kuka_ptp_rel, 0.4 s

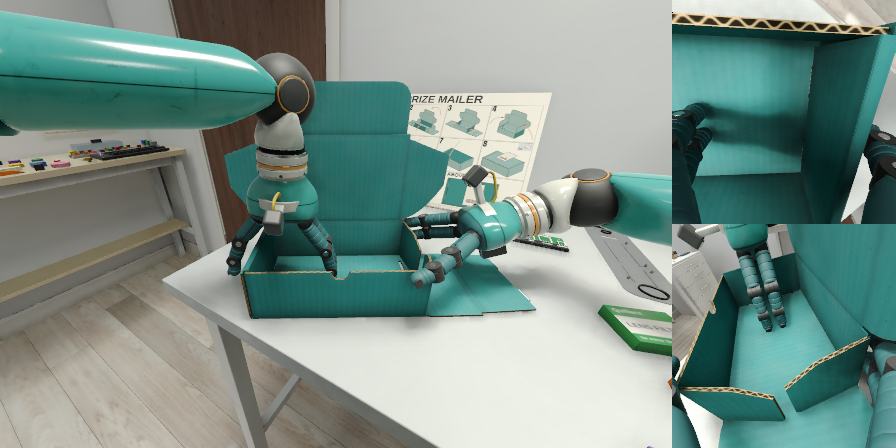R joints 41 48 -39 78 128 -57 16, 499 -118 56, 11 93 -36, 97 -18 -16, 126, tips 0 -94 134, 12 76 146, -12 75 146. L joints 77 27 -67 75 71 -91 -31, 499 59 23, 1 9 -100, 4 100 9, 126, tips 0 73 145, 12 -73 146, -12 -72 146. Torso joints 485. Base. Head -3 27. Camera 198 -4 251, 89 -5 -45, -5 -100 0

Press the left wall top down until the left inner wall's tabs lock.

R: PTP_REL {A1 -0.81, A2 0.49, A3 0.33, A4 0.63, A5 0.12, A6 -0.06, A7 -0.29}
R: SET_thumb({thumb_x 0.0, thumb_y -5.0, thumb_z -2.7})
L: PTP_REL {A1 0.00, A2 0.02, A3 0.00, A4 0.07, A5 0.00, A6 -0.01, A7 0.04}
L: SET_index({index_x 0.0, index_y 1.0, index_z 0.7})
